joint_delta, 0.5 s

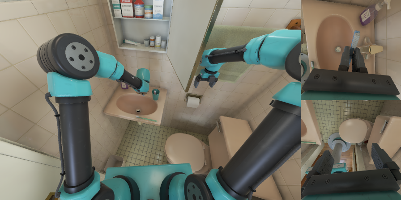R joints 1 18 104 -24 59 12, 553 -381 280, 0 0 -100, -1 -100 0, 94. L joints -23 40 114 -82 55 -29, 657 102 201, 45 45 -77, 85 -47 23, 11. Camera 49 -4 711, 67 -3 -75, -5 -100 0

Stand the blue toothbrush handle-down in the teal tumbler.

L460555483310642630489
